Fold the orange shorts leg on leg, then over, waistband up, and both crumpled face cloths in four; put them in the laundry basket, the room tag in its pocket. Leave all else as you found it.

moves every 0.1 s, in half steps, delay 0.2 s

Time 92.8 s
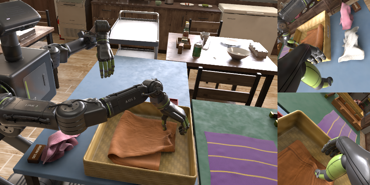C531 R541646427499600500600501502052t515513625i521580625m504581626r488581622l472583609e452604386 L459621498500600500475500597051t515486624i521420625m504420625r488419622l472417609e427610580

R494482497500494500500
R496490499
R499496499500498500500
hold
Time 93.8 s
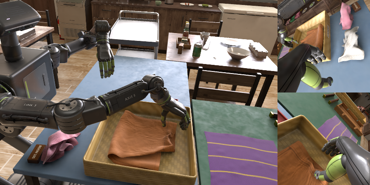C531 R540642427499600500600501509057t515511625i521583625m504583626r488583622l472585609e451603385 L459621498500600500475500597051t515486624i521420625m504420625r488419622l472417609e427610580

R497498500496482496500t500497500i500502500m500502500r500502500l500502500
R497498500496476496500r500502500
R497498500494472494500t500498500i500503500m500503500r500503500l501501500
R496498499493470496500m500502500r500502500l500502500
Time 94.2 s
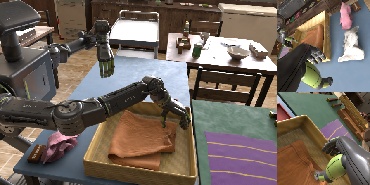C531 R540643427502600497598499521062t515508625i521585625m504585626r488585622l472588609e451604383 L459621498500600500475500597051t515486624i521420625m504420625r488419622l472417609e427610580

R496498499493472496500t500497500i500503500m500503500r500502500l501501500
R497498500494472494500l500502500
R496498501494472494500t501497500i500502500m500503500r500503500l500502499
R494500500493472496500
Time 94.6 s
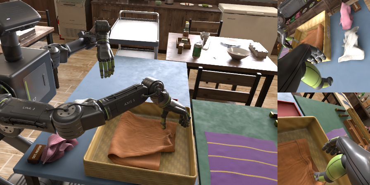C531 R540643427507600493591497542067t514506625i521588625m504588626r487588622l473589609e451606381 L459621498500600500475500597051t515486624i521420625m504420625r488419622l472417609e427610580

R494500500493472496500t500497500i500503500m500502500r500503500l500504499
R496500499494472494500i500502500
R496500499494472494500t500497500i500503500m500502500r500502500l499506498
R496500499493472496500
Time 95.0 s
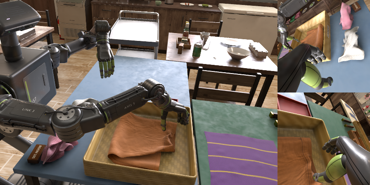C531 R540643427512599490580496560073t515503625i521591626m504590626r487591622l473590609e450607380 L459621498500600500475500597051t515486624i521420625m504420625r488419622l472417609e427610580

R494500500493470496500t500498500i500503500m500503500r500503500l499504499
R494502500494472494500r500502500
R496502499496472496500t500498500i500502500m500503500r500503500l500502499
R496500499493472496500
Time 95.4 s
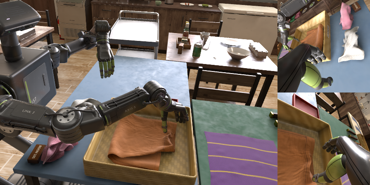C531 R539644427518598489565497576078t515501625i521594626m504593626r487594622l472594607e450609380 L459621498500600500475500597051t515486624i521420625m504420625r488419622l472417609e427610580

R494502500494472494500t500498500i500501500
R494510500496472493500
R494518497497472494500i500501500m500501500
R493526499499472493500e500514497
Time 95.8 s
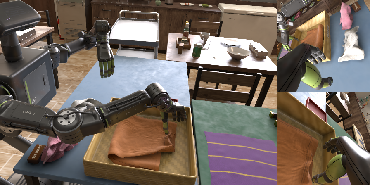C531 R539645427524596489547498588082t515498625i521595626m504595626r487595622l473594607e451611381 L459621498500600500475500597051t515486624i521420625m504420625r488419622l472417609e427610580

R492534500499472493500r500501500l500503499
R493536499499474493500
R494532497499478493500
R496522499499484496500
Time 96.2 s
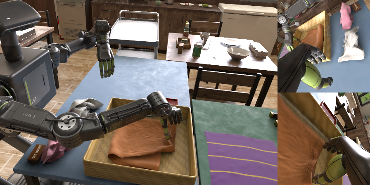C531 R538652427531595494528497596083t515498625i521595626m504596626r487596622l473596607e450615380 L459621497500600500475500597051t515486624i521420625m504420625r488419622l472417609e427610580

R496512499500490497500
hold
hold
R499498499
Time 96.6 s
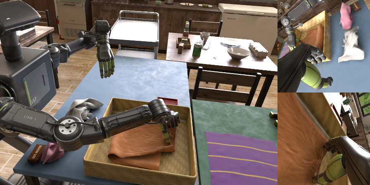C531 R538656427534594496520497598083t515498625i521595626m504596626r487596622l473597606e450617380 L459621498500600500475500597051t515486624i521420625m504420625r488419622l472417609e427610580

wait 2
R499500499
R499502499
R500504497
R501506499
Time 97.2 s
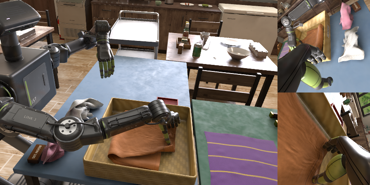C531 R538656427534594496520497598083t515498625i521595626m504596626r487596622l473597606e450618381 L459621498500600500475500597051t515486624i521420625m504420625r488419622l472417609e427610580

R501506499
R500504500
R500504497500500500500
R500504497
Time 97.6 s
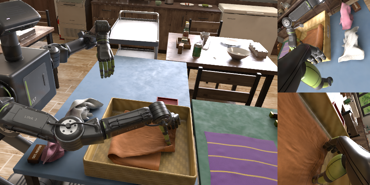C531 R539658427534594496520497598083t515498625i521595626m504596626r487596622l473597606e450618382 L459621498500600500475500597051t515486624i521420625m504420625r488419622l472417609e427610580

R501506499
hold
R500504497
hold
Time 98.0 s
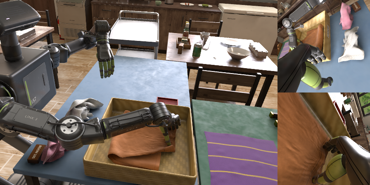C531 R539659427534594496520497598083t515497625i521595626m504596626r487596622l473597606e451618383 L459621498500600500475500597051t515486624i521420625m504420625r488419622l472417609e427610580

hold
R500506497r500496500l500497501
Rt500507501i500496501m500498500r500494500l500496502
Rt501516501i499492501m500496500
Rt501522501i499489501m500494500
Rt502520500l500498501
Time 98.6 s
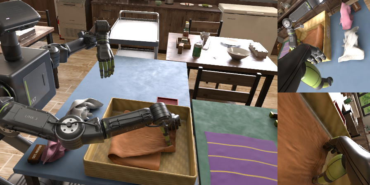C531 R539659427534594496520497598081t514499625i521595626m504595626r487592622l473594608e451618383 L459621498500600500475500597051t515486624i521420625m504420625r488419622l472417609e427610580

Rt502516499i500491500m500495500r500497500l500497501
Rt502513498i500490499m500494499r500494500l500495501
R499508499t502510498i500489499m500491499r500491500l500491501
Rt502506499r500491500
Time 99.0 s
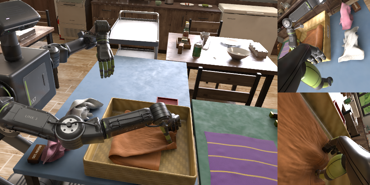C531 R539659427534594496520497598055t514518625i520586626m504588626r487589622l473590609e451618383 L459621497500600500475500597051t515486624i521420625m504420625r488419622l472417609e427610580

Rt502499500i501496500m500497500r500496500l500497500
Rt501491501i501502500m500502501r500502500l500502500
Rt501486501i501505500m500505501r500506500
Rt501486501i501506500l500502500
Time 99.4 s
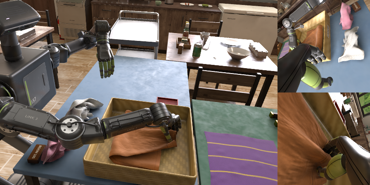C531 R540659427534594496520497598044t514522624i520580626m504581625r487580622l473583609e451618383 L459621498500600500475500597051t515486624i521420625m504420625r488419622l472417609e427610580

Rt502487500i501506500l500503500
Rt503490500
Ri501503500
Rt503499500i500501500r500495500l500495500
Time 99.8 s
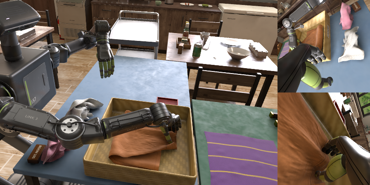C531 R540659427534594496520497598062t513509624i521585625m504585626r487586622l472587609e451618383 L459621498500600500475500597051t515486624i521420625m504420625r488419622l472417609e427610580

Rt503510500i500496500m500498500r500494500l500494500
Rt503519499i500491500m500495499
Rt503523498i500488500m500494499
Rt503521497i500488499m500494499r500497500l500498500
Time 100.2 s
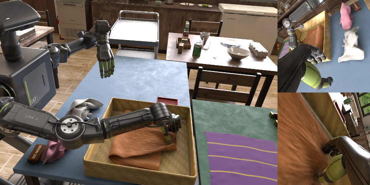C531 R540659427534594496520497598062t513509624i521586625m504585626r487581622l473582610e451618383 L459621497500600500475500597051t515486624i521420625m504420625r488419622l472417609e427610580

R499508499i500489499m500493500r500494500l500494500
Rt501506499m500494500r500493500
Rt500498501i501496500m500497500r500496500
Rt500491502i501501500m500501500r500501500l500501500
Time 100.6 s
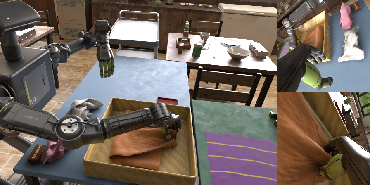C531 R540659427534594497520496598031t515530622i520575625m504576625r487576622l472578609e451618383 L459621498500600500475500597051t515486624i521420625m504420625r488419622l472417609e427610580

Rt500487502i501504500m500503500r500504500l500504500
Rt500487502i501504501m500503501r500504500
Rt501488501i501504501
Rt502490501
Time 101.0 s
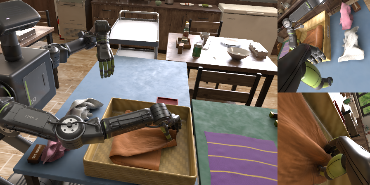C531 R540659427534594497520496598038t514523623i521575625m504576625r487576622l472579610e451618383 L459621498500600500475500597051t515486624i521420625m504420625r488419622l472417609e427610580

Rt502492501i500503501
Rt502499500i500501500r500496500l500495500
Rt502510499i500496499m500497499r500494500l500494500
Rt503519497i500492499m500495499
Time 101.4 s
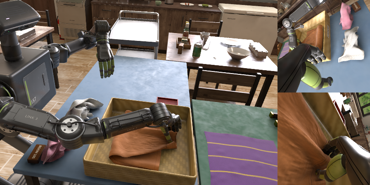C531 R540659427534594496520496598048t513514624i521577626m504578626r487578622l472580609e451618383 L459621498500600500475500597051t515486624i521420625m504420625r488419622l472417609e427610580

Rt503523496i500489499m500494499
Rt503518496i500489499m500495499r500498500l500498500
Rt502511497i500490498m500495499r500496500l500496500
Rt501506499i500492499m500495500r500495500l500494500
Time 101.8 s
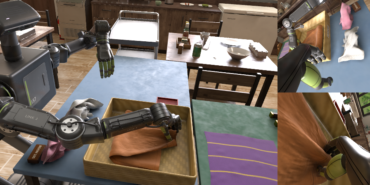C531 R540659427534594497520496598025t515532622i520571625m504572625r487572622l472574609e451618383 L459621498500600500475500597051t515486624i521420625m504420625r488419622l472417609e427610580

Rt500505500i500493499m500496500r500495500
R499508496t500505499i500493499m500497500r500496500l500496500
Rt501508498i500491498m500496499r500496500l500497500
Rl500497500
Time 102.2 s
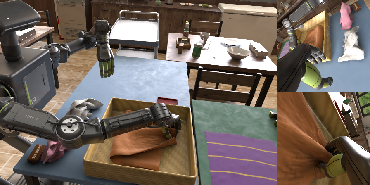C531 R540659428534594497520496598014t516538621i520566624m504567624r487566622l472568609e451618383 L459621498500600500475500597051t515486624i521420625m504420625r488419622l472417609e427610580

Rt501508498m500496500r500498500
Ri500491499r500498500l500498500
Rt501508497i500491498m500496499r500498500l500498500
Rt501509497i500490498r500498500l500498500
Rt501510497m500496499r500498500l500498500
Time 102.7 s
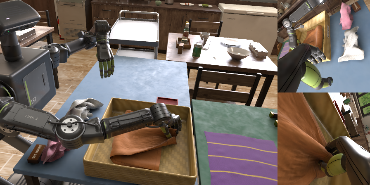C531 R540659428534594497520496598010t516539621i520564625m504564624r487562622l472564610e451618384 L459621498500600500475500597051t515486624i521420625m504420625r488419622l472417609e427610580

hold
Ri500490497r500498500l500499500
Rt501511496m501496499l500498500
R499508496i500489497
hold
hold
Rm500496498r500499500
hold
hold
Rm500496499
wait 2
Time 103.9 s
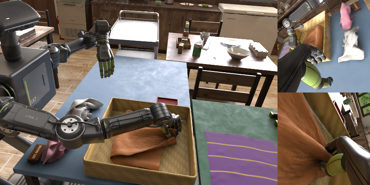C531 R540659428534594497520496598009t516539622i520563625m504563625r487559622l472561609e451618384 L459621498500600500475500597051t515486624i521420625m504420625r488419622l472417609e427610580

R496502496
R496496496
R494484497
R490470499r500499500
R486458500499500499500t500512496
R482454501m500496499l500499500
